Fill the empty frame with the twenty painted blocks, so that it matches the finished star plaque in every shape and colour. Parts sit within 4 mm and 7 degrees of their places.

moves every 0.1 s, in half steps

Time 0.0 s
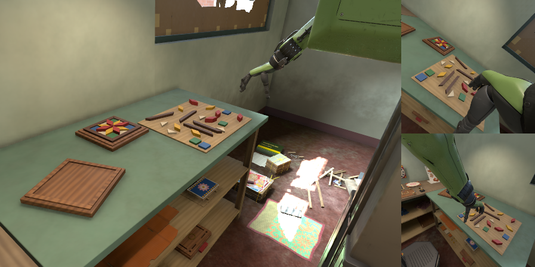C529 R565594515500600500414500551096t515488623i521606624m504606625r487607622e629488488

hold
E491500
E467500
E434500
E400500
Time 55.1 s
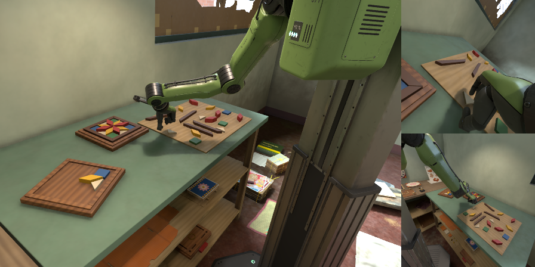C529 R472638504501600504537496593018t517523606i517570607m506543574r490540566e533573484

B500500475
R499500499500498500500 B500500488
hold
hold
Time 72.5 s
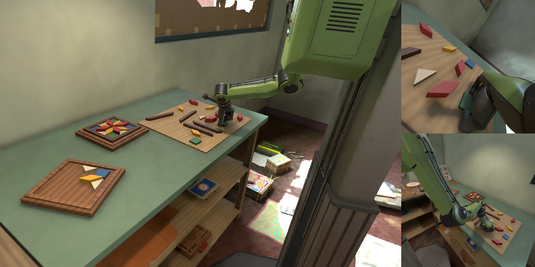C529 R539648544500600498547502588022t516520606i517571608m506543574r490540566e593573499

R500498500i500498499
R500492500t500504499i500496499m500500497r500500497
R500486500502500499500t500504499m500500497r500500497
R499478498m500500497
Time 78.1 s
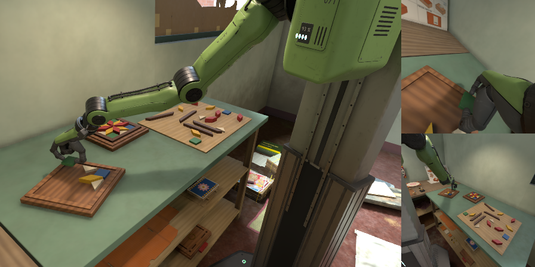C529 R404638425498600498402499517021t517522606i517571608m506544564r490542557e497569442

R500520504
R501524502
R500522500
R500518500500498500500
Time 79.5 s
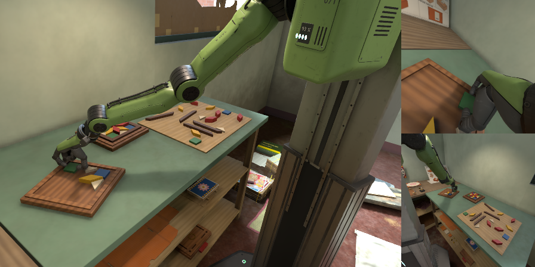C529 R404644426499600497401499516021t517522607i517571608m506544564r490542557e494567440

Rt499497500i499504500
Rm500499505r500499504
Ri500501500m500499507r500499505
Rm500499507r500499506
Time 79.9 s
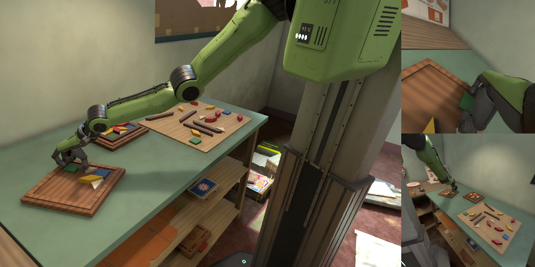C529 R404644426499600497401499516026t516518606i516575608m506543567r490542559e494567440

R500496500m500500505r500499505
R502488499
R512478512504500502500
R529466534509498504500r500500501
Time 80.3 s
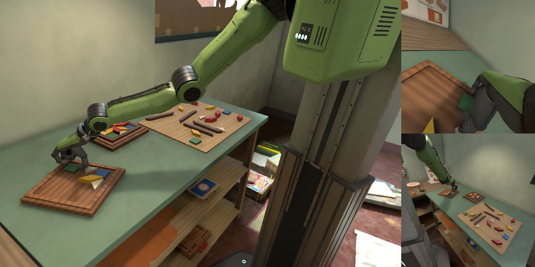C529 R404642426498600498401499516026t516518606i516575608m506543573r490540565e496569442

R556466560514494508500m500500501
R583476579513490514500
R604490587510484517500
R614496589508476518500
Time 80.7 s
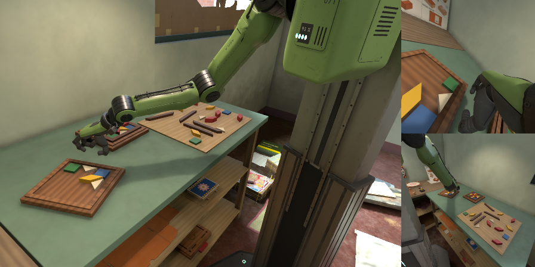C529 R416637439491599506401491511026t516518606i516575608m506543574r490540566e515574464

R617500585506470515500
R616502583502464511500
R617504582499460503500
R616504580497458495500
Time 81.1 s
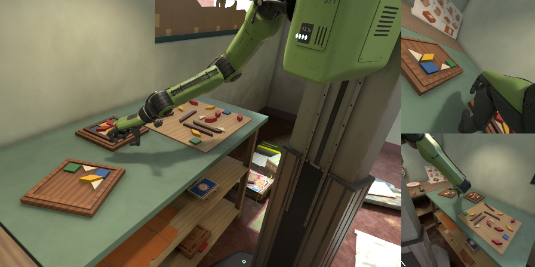C529 R439636457480598506403481488026t516518606i516575608m506543574r490540566e532562494

R616504580496456486500
R616504580497456479500
R614504580497458471500
R612504581500462468500
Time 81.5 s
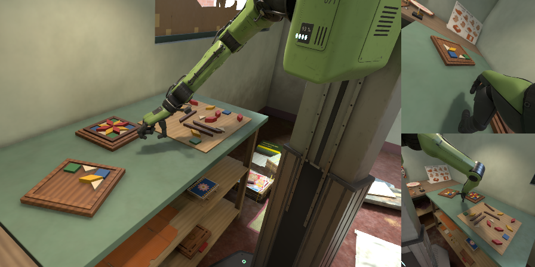C529 R465637475493600499410493456026t516518606i516575608m506543574r490540566e533537511

R602502575501468469500
R583500563501474474500
R556498544499484482500
R526498522499494491500
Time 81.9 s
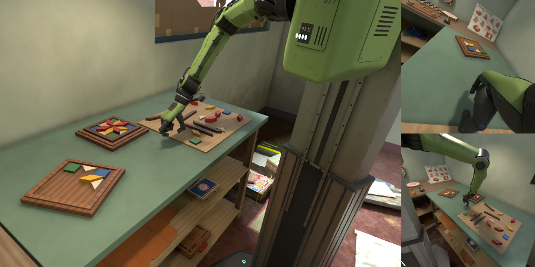C529 R482638486510600499420507441026t516518606i516575608m506543574r490540566e528525515

R506498506501498497500
hold
hold
hold
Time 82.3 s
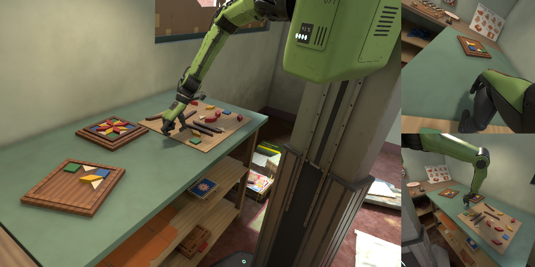C529 R484638488512599499421509439026t516518606i516575608m506543574r490540566e528524515

B500500499
B500500490
B500500473
R501500502 B500500453
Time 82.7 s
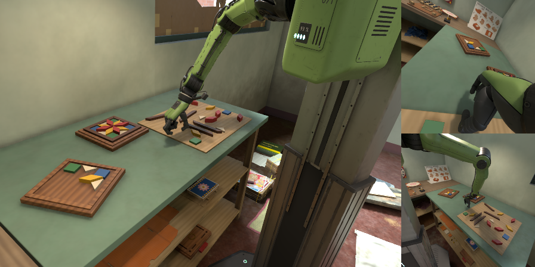C529 R487638492512599499418509443026t516518606i516575608m506543574r490540566e530524516

R503502505 B500500440
B500500437
B500500443
B500500457
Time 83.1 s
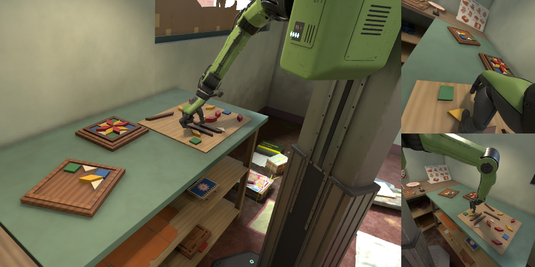C529 R502638507511599497411509456026t516518606i516575608m506543574r490540566e550524524

B500500476
R497498497
R496498496
hold
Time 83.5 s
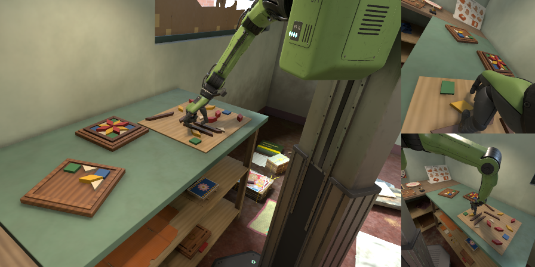C529 R506638510511599496409509460026t516518606i516575608m506543574r490540566e555524526

hold
hold
Rt500501500i500499500
R501508499501508501500
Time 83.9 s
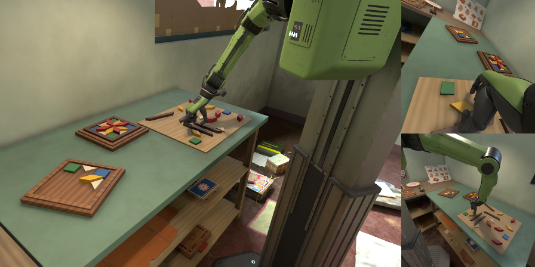C529 R506638510511599496409509460025t516519606i516575608m506543574r490540566e554524526

R503518500504514504500t500504499i500496499m500500498r500500498
R503526500506516509500t500501500i500499500m500501500r499500500
R501528501505512511500t500503499i500497499m500500499r500500499
R503528500503506511500t500499500i500499500m500500501r500500501
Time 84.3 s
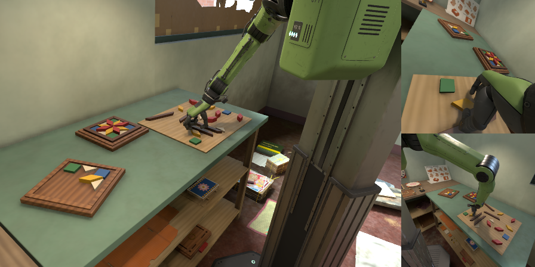C529 R506643511505600499405504469021t516521606i517572607m506544574r490540565e562531524

R501524499501502510500t500501500i500497499m500500499r500500499
R499518499501502507500t500499500i500499500m500500501r500500501
R499512499503500506500t500500501i500501501
hold
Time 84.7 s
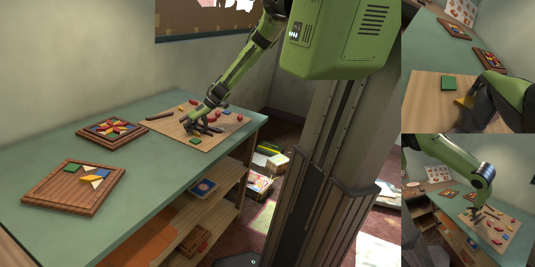C529 R506646510500600500405500470021t516521606i517571608m506543574r490540566e566537521

R500502500
Ri500501500
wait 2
Rt501505500i501495500
hold
Ri501495500
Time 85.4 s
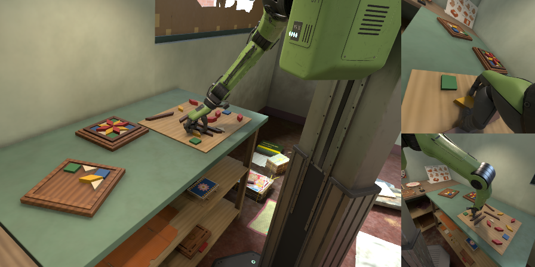C529 R506647510500600500405500470017t517524607i518569608m506543574r490540566e567537520

Ri500495500
Rt500502500i500495500
Ri500495500
Rt500499499i500499499
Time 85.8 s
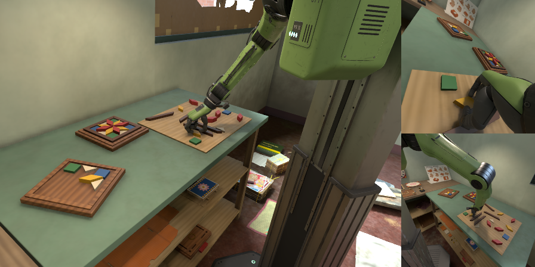C529 R506646510500600500405500470013t517526607i517564608m506543574r490540566e567537520

Rt500502498i501497498m500500498r500500498
Rt500503498m500500497r500500497
R500494500500500497500t500504499i500496499m500500497
R499486499499500496500m500500497r500500497
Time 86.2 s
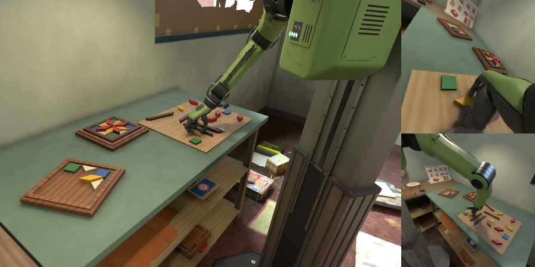C529 R506646510501600500405501470012t517527607i517565608m506543571r490540563e566537521

R497480500497500491500m500500497r500500497
R499476501497498489500i501495498m500500497
R497470500496494487500m500500497r500500497
R482464493497490489500
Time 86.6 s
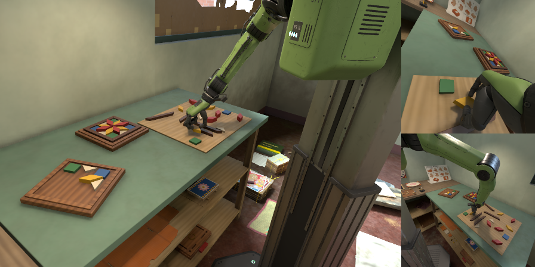C529 R505640510508600498406507467012t517527607i518565608m506544568r490540560e560529524

R452456482500490492500m500500497r500501498
R426458472503496500500
R409466460504506513500
R400474452504518524500m500501499r500501499
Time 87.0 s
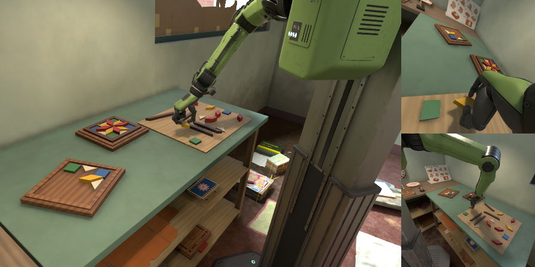C529 R492633505507600499406507466012t517527607i518565608m506544565r490541558e549522526

R395480446501530533500
R391486444499538537500
R384496440499544534500
R379506436498548527500
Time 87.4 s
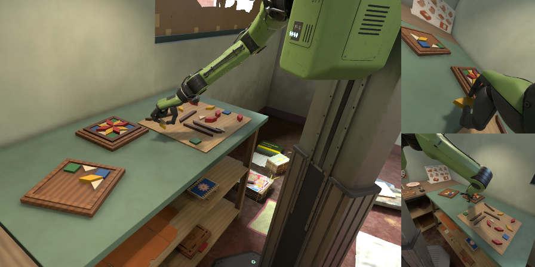C529 R470630495484599501402485490013t517527607i518565608m506544564r490542557e555542519

R375512431497548517500
R371514430496546504500
R368512430493542496500
R375510434490538487500
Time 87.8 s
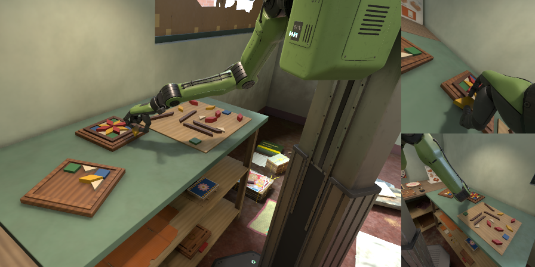C529 R441633479481598504405481526013t517527607i518565608m506544565r490542557e546570493

R386510440490532481500
R405508447489526480500
R422504456490520481500
R448500469492512486500
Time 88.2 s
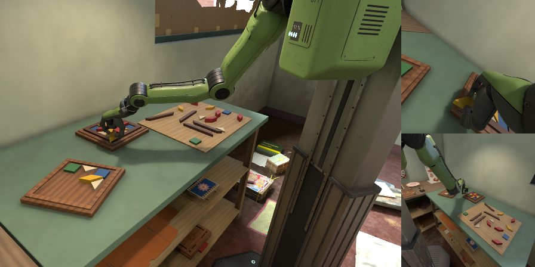C529 R423635468495600498410497543013t517527607i518565608m506544565r490542557e523575471

hold
R496500499
hold
R501498501500500500500
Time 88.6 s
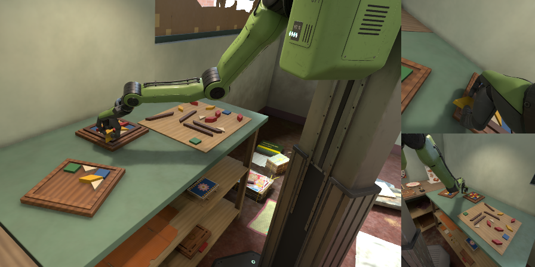C529 R422635468497600498410498544013t517527607i518565608m506544565r490542557e518574468

hold
hold
B500500504
B500500517
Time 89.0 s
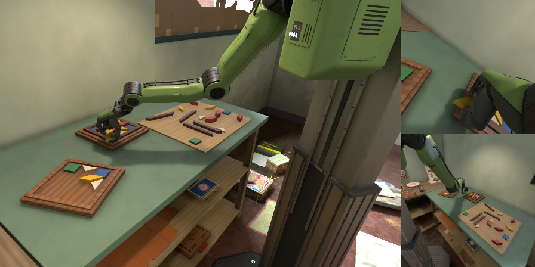C529 R422635467497600498410499543013t517527607i518565608m506544564r490542557e518574468

R499500499 B500500537
B500500554
R498500494 B500500564
R499498496 B500500566
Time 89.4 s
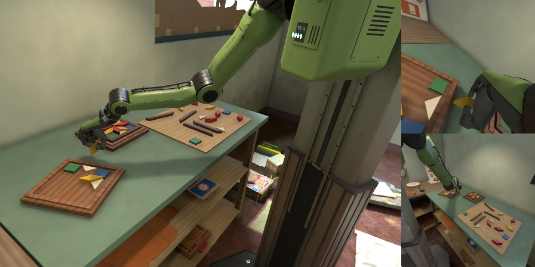C529 R415635445498600497405499531013t517527607i518565608m506544565r490542557e511574458

B500500562
R501498502 B500500550
B500500533
R502500503
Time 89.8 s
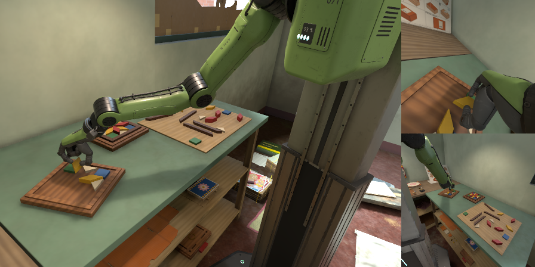C529 R412635418498600497401499516013t517527607i518565608m506544565r490542557e504574446

R500500504
hold
R500500500
hold
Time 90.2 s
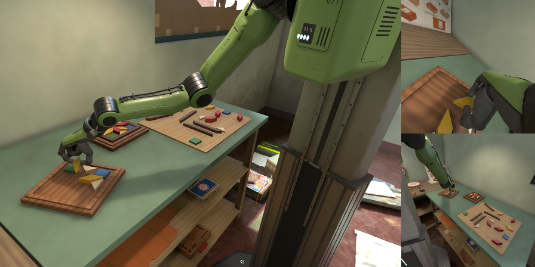C529 R412635419498600497401498517013t517527607i518565608m506544565r490542557e504574447

hold
R500508504
R500516509500498500500
R500524509
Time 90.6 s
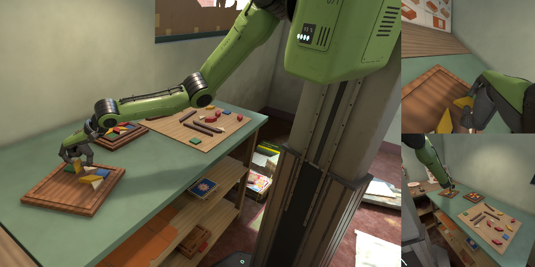C529 R412637420498600497401498516013t517527607i518565608m506544564r490542557e504574447

R502526504
R500524500
R500520500
R500516500500500500500
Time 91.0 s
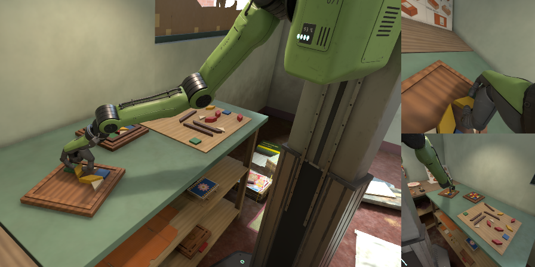C529 R412642420498600497401499516013t517527607i518565608m506544565r490542557e504574445

R500510500
R500504500500500500500
R500502500
hold
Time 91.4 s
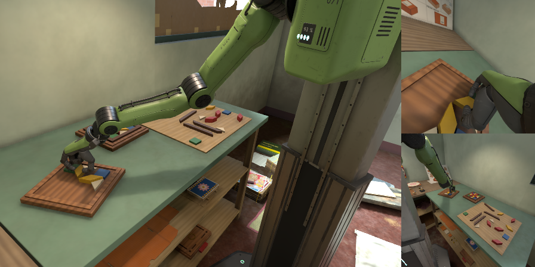C529 R412643420499600496401499516013t517527607i518565608m506544565r490542557e503574445

hold
Rt500502499
Rt500501499i500498499
Rt500499500i500501500
Rt500498500i500502500
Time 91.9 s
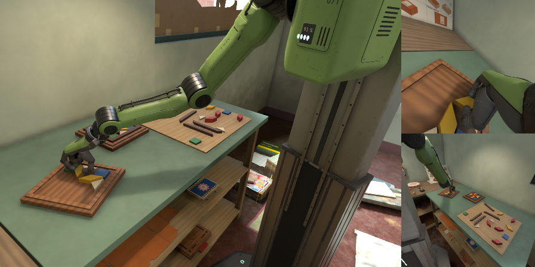C529 R412643420499600496401499516013t518527607i517565608m506544565r490542557e503574444

Rt500496500i500504500
Ri499505500m500499503r500499502
Rt499499500m500499506r500499505
Rm500500506r500499506
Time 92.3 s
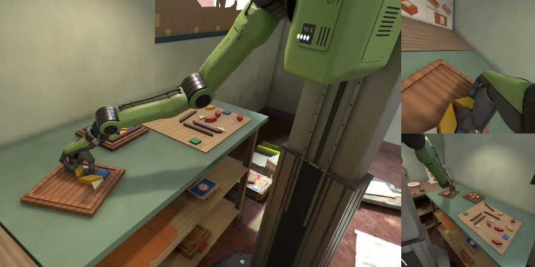C529 R412643420499600496401499516018t517523607i517570608m506543567r490541560e503574444

Ri500500499m500500506r500499505
R500492500r500499504
R502484504500502500500t500500499m500500503
R516476526502510499500
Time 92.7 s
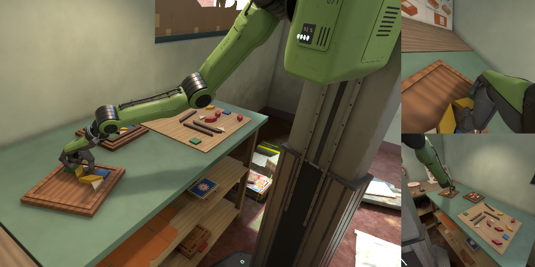C529 R412641421498600497401499516018t517524607i517570607m506543573r490540565e504574445

R533474555502518499500
R553478583502528499500
R565486599502534499500
R574494606502538499500
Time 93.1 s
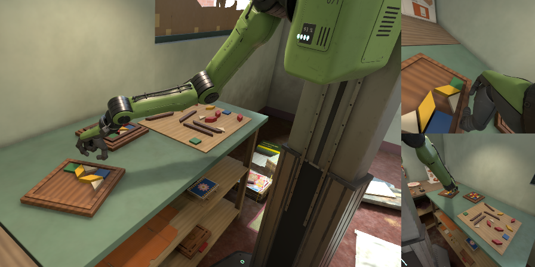C529 R419637433499600498405499530018t517524606i517570607m506544574r490540566e511574460

R577500609502540499500
R578504606504540500500
R575506600504538500500
R565506585504534500500
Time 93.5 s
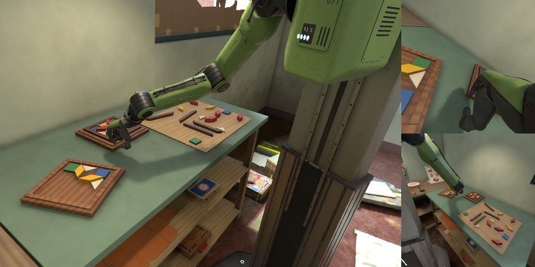C529 R437637457498600500418498558018t517524606i517570607m506544574r490540566e521570478

R550504566503526501500
R528502537503514501500
hold
hold
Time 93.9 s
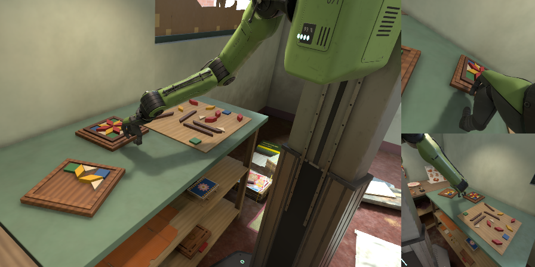C529 R444638467498600502426497567018t517524606i517570607m506544574r490540566e525566485

hold
R500500500
hold
B500500494
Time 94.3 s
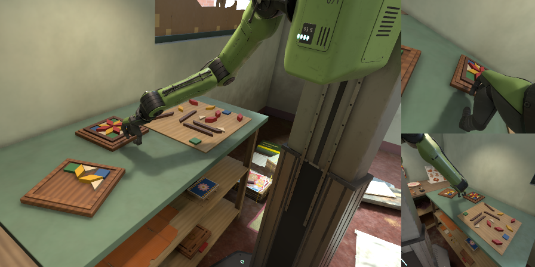C529 R444638467498600503426497567018t517524606i517570607m506544574r490540566e525566485

B500500483
B500500469
R501500502 B500500458
B500500447
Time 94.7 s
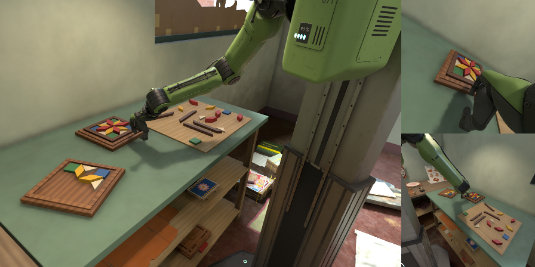C529 R450638479498600503432497574018t517524606i517570607m506544574r490540566e530566489

R502500503500502500500 B500500438
B500500430
B500500424
B500500419
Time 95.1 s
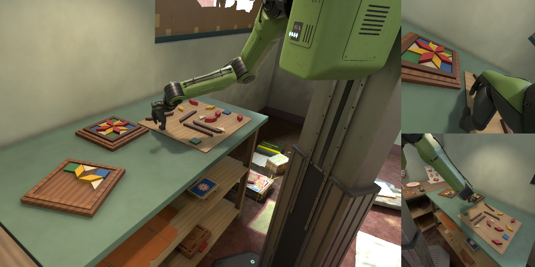C529 R467638506499600503449497586018t517524606i517570607m506544574r490540566e547566498

B500500418
B500500418
B500500419
B500500423
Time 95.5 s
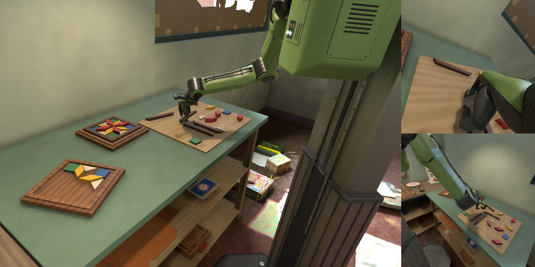C529 R490638528499600503468497595018t517524606i517570607m506544574r490540566e569566505

B500500429
B500500437
B500500446
B500500457
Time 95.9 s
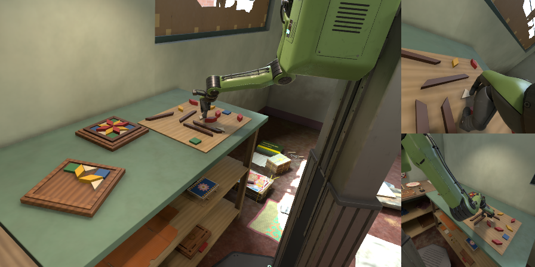C529 R515638545500600503488497599018t517524606i517570607m506544574r490540566e587566507

R498498499 B500500469
B500500481
R496498499
hold
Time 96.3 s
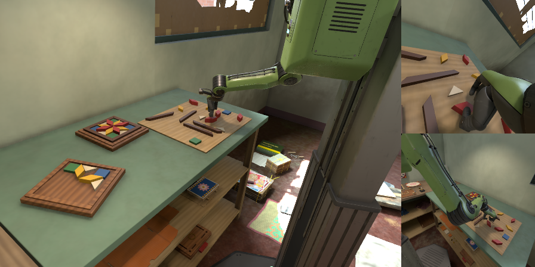C529 R522638548500600503492497600018t517524606i517570607m506544574r490540566e593566506

hold
hold
R500500500
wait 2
R508502503t500498500i500502500
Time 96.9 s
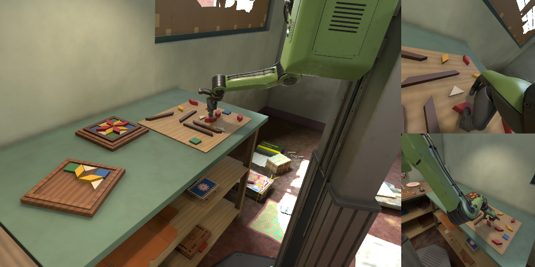C529 R521638548500600503492497600018t517524606i517570607m506544574r490540566e593566506

R515504505500502500500
R517508506
R513514505
R508518503498502499500
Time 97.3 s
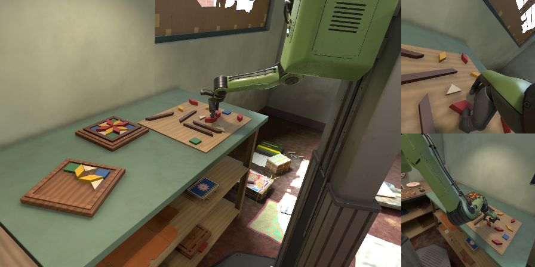C529 R524640549500600503493497600021t517522606i517572607m506544574r490540566e594566507

R503520499
R498518499497500501500
R500516500498500499500
R500512500498500499500
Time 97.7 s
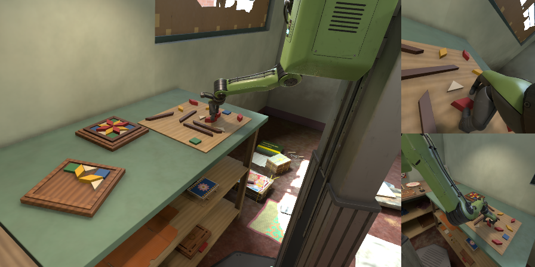C529 R524644549500600502494498600021t517522606i517572607m506544574r490540566e593567505

R500508500
R500504500
R500502500
hold
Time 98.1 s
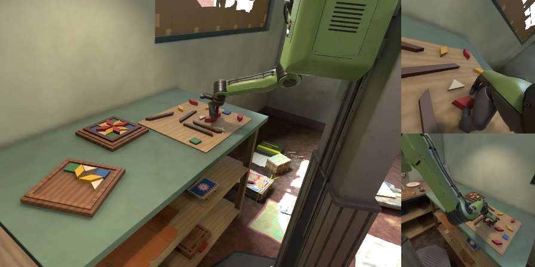C529 R524645549500600501494499600021t517522606i517572607m506544574r490540566e592568505

hold
Rt500504500i500496500
Ri500495500
hold
Rt501503500i501495500
Ri501495500
